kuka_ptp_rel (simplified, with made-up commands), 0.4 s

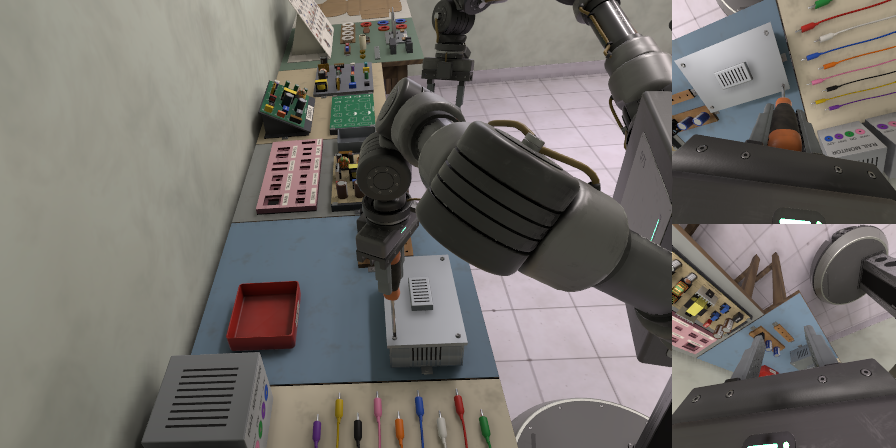R joints -33 125 40 100 -69 43 49, 479 -412 232, 4 34 -94, -99 12 0, 55. L joints 129 20 -113 104 -73 34 155, 498 155 220, -1 0 -100, 28 96 0, 29. Torso joints 626. Camera 372 720 782, 27 -74 -61, -96 -27 -10

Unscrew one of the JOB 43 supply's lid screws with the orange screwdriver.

R: PTP_REL {A1 -0.10, A2 0.09, A3 0.01, A4 -0.10, A5 0.05, A6 0.03, A7 0.00}
L: PTP_REL {A1 2.66, A2 -1.59, A3 -4.79, A4 -0.09, A5 4.93, A6 1.80, A7 -46.56}
L: GRIP(0.2)
